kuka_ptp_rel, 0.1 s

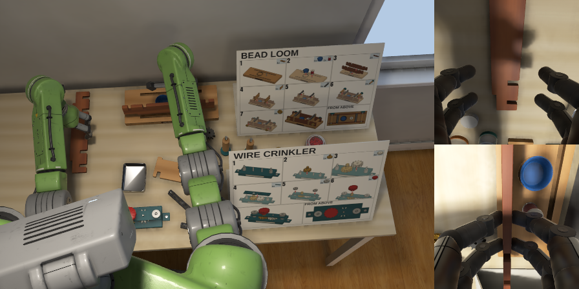R joints -19 49 2 49 43 -123 48, 639 -6 102, 1 1 -100, 97 22 1, 3, tips 19 -8 146, 18 10 146, -18 9 146, -18 -9 145. L joints 15 -8 67 43 47 -129 132, 515 308 88, 0 -1 -100, 18 -98 1, 71, tips 18 44 146, 18 -43 147, -18 -43 146, -18 44 146. Torso joints 745. Base. Camera -25 -194 1469, 37 4 -93, 12 -99 0

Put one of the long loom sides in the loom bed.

R: PTP_REL {A1 0.03, A2 -0.04, A3 -0.08, A4 -1.55, A5 -1.39, A6 2.52, A7 -1.41}
R: GRIP(0.0)
L: PTP_REL {A1 -0.01, A2 0.52, A3 -1.89, A4 1.97, A5 0.61, A6 -0.97, A7 0.62}
L: GRIP(70.5)
SET_torso({t1 1.0})
